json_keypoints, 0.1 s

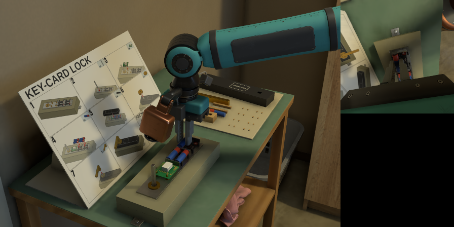R 687 183 72, 0 0 -100, -100 9 0, 13. Camera 322 1074 701, 36 -79 -50, -92 -40 -2
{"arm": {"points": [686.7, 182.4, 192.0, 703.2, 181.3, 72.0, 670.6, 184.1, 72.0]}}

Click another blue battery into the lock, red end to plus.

{"arm": {"points": [687.1, 181.8, 187.8, 696.8, 181.0, 67.8, 676.9, 182.8, 67.8]}}
